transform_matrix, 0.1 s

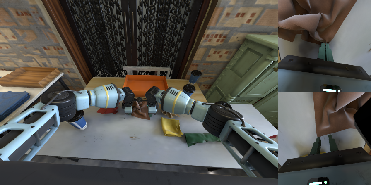R 535 -56 37, -1 0 -100, 100 8 -1, 26. L 542 95 20, 0 0 -100, -100 -8 0, 2. Base. Head 3 45. Camera 161 5 629, 71 4 -71, 5 -100 0
right matrix: -0.075 0.997 -0.005 0.535 0.997 0.075 0.003 -0.056 0.003 -0.005 -1.000 0.037; gripper: 0.026
left matrix: 0.077 -0.997 0.001 0.542 -0.997 -0.077 -0.002 0.095 0.002 0.000 -1.000 0.020; gripper: 0.002
base: 0.000 0.000 0.000
head: 0.054 0.786

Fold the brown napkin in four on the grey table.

right matrix: -0.075 0.997 -0.006 0.535 0.997 0.075 0.003 -0.058 0.003 -0.006 -1.000 0.036
left matrix: 0.077 -0.997 0.000 0.543 -0.997 -0.077 -0.002 0.094 0.002 0.000 -1.000 0.020; gripper: 0.004
base: 0.000 0.002 0.001
